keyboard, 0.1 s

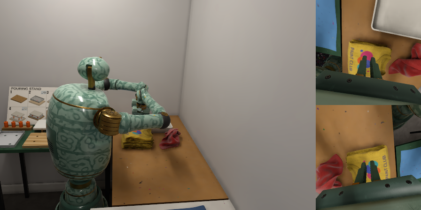R -78 697 1516, -8 100 -1, -99 -8 -14, 12. L -95 696 1659, -9 100 -3, 99 9 11, 12. Base. Camera 878, 2 34 94, 100 -7 0

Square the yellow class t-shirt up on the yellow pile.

R> a2 r1 L> a2 r1 s1 j1
